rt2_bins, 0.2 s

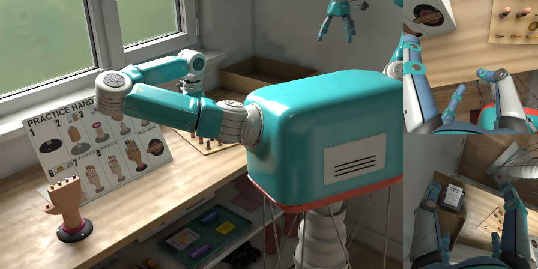R 437 -324 328, 0 0 -100, 0 100 0, 126, tips 0 -73 123, 72 0 123, 0 72 123, -72 0 123. L 310 292 156, -1 2 -100, 82 -58 -2, 31, tips 0 23 123, 96 0 108, 0 -22 123, -93 0 112. Base. Camera -936 691 797, 84 -28 -46, -35 -93 -7

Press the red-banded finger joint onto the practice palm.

0 128 128 128 128 128 128 0 128 128 128 128 128 128 128 128 128 128 128 128 141 93 123 127 129 104 192 128 128 128 128 128 128 128 128 128 128 128 128 128 128 128
